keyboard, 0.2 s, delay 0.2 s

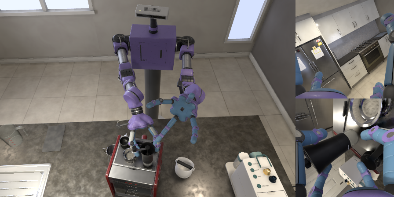R -9 985 538, 24 66 -71, 67 42 62, 107, tips 0 -66 179, 61 0 179, 0 61 179, -67 1 179. L 92 708 501, -51 -28 -82, -77 -28 57, 195, tips 0 110 179, 146 0 157, 0 -110 179, -144 0 159. Camera 2289, 0 75 66, 100 0 0

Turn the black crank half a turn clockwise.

R> a9 r13 w15 z10 L> d33 f3 w20
